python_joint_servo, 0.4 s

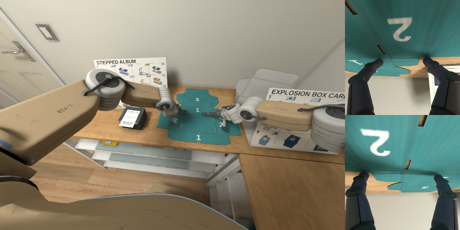R joints 82 13 -120 63 -27 -20 42, 611 -153 16, 62 14 -78, -16 99 5, 126, tips 0 -77 145, 0 74 147. L joints 83 0 -122 62 -37 -28 65, 587 90 18, 64 -5 -77, -1 100 -8, 81, tips 0 50 146, 0 -48 147. Torso joints 510. Base. Head 12 50. Camera 96 16 575, 63 13 -77, 21 -98 0
right.servo_j([1.435, 0.231, -2.096, 1.104, -0.470, -0.343, 0.734])
right.gripper.move(0.126)
right.move_thumb(0.000, -0.077, 0.145)
right.move_index(0.000, 0.074, 0.147)
left.servo_j([1.450, 0.007, -2.128, 1.083, -0.653, -0.484, 1.126])
left.gripper.move(0.081)
left.move_thumb(0.000, 0.050, 0.146)
left.move_index(0.000, -0.048, 0.147)
torso.move(0.510)
base.move(0.000, 0.000, 0.000)
head.move(0.208, 0.874)

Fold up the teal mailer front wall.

right.servo_j([1.496, 0.348, -2.055, 1.466, -0.667, -0.436, 0.913])
right.move_thumb(0.000, -0.072, 0.147)
left.servo_j([1.488, 0.111, -2.052, 1.435, -0.835, -0.541, 1.332])
left.gripper.move(0.079)
left.move_thumb(0.000, 0.048, 0.146)
torso.move(0.509)
base.move(0.000, 0.000, -0.001)
